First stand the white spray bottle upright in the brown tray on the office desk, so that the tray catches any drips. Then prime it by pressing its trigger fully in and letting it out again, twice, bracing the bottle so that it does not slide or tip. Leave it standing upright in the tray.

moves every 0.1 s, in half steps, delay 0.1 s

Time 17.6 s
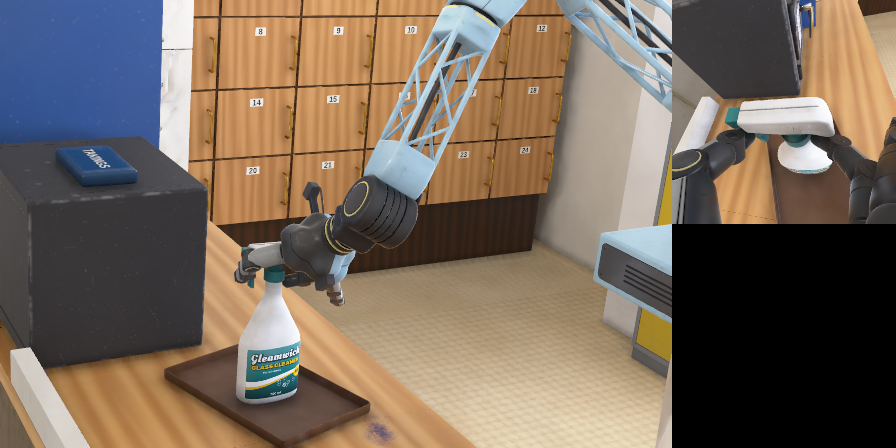C519 R487669662445562556582526552063t500454676i530621661m500541678r470623659e577533670

R503500503
R505500503503500497500t500509499i500503497m500489498r500502498
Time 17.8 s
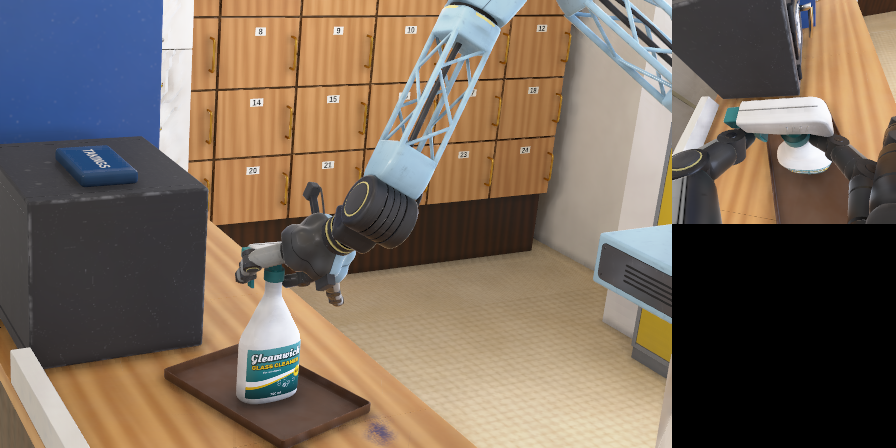C519 R487669662446563556582524552061t500455676i530620661m500539678r470621660e577533670

R505500503503500497500t500517497i500499501m500476494r500498502
Rt500523495i500495504m500468490r500494505
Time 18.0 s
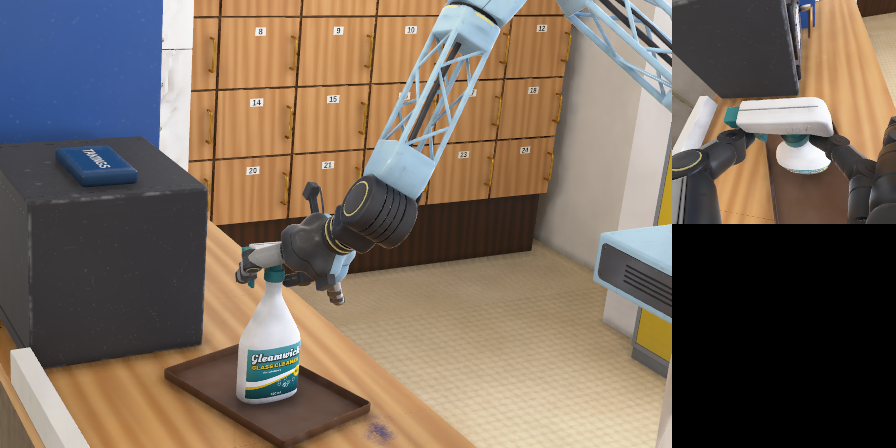C519 R487669662446562557582523552059t500455676i530619662m500537678r470621661e577533670

Ri500493505r500492506
Rt500522495i500493505m500470491r500492506
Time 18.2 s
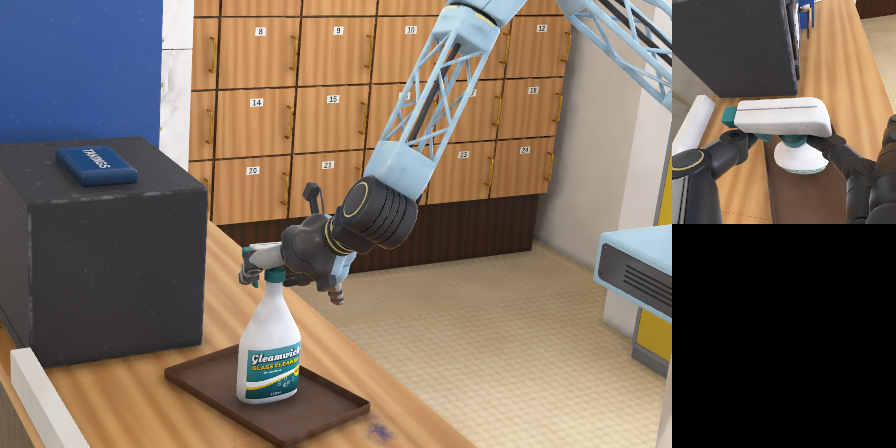C519 R487669663447563557582522552049t500461675i530616664m500533677r470618663e577534670

Rt500521495i500493505m500470490r500493505
Ri500492505m500469490r500493505
